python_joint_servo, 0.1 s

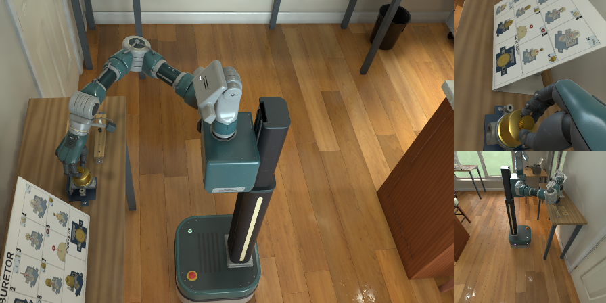R joints 97 42 -84 108 95 -61 8, 504 6 982, -1 1 -100, 49 87 1, 14, tips 14 32 124, 24 62 125, 6 61 124, -10 40 58, -21 41 53. Torso joints 589. Base. Camera 217 815 2193, -13 -58 -81, -99 9 9
arm.servo_j([1.700, 0.729, -1.465, 1.891, 1.650, -1.070, 0.133])
arm.gripper.move(0.014)
arm.move_thumb(0.014, 0.032, 0.124)
arm.move_index(0.024, 0.062, 0.125)
arm.move_middle(0.006, 0.061, 0.124)
arm.move_ring(-0.010, 0.040, 0.058)
arm.move_little(-0.021, 0.041, 0.053)
torso.move(0.589)
base.move(0.000, 0.000, 0.000)

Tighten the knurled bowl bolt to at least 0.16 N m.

arm.servo_j([1.745, 0.708, -1.506, 2.015, 1.345, -1.163, 0.749])
arm.gripper.move(0.000)
arm.move_thumb(0.017, 0.044, 0.121)
arm.move_index(0.023, 0.056, 0.124)
arm.move_middle(0.006, 0.057, 0.122)
arm.move_ring(-0.010, 0.041, 0.057)
arm.move_little(-0.021, 0.041, 0.052)
torso.move(0.591)
